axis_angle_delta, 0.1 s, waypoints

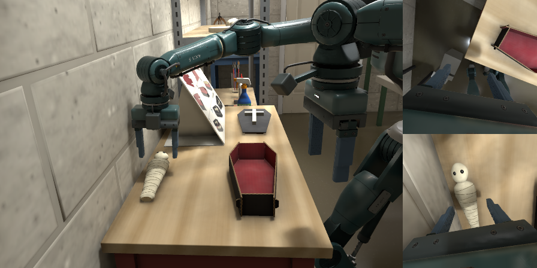R 640 -218 865, 5 -1 -100, -92 38 -5, 74. L 432 150 961, 0 -1 -100, -27 -96 1, 85. Base. Camera 762 528 1192, -29 -89 -35, -94 33 -5

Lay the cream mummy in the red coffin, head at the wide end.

right position: 0.2 -0.2 -1.9; rotation: 0.46 0.88 0.12 2.4
left rotation: -0.22 -0.67 0.71 0.7
base: 0.0 0.0 0.0
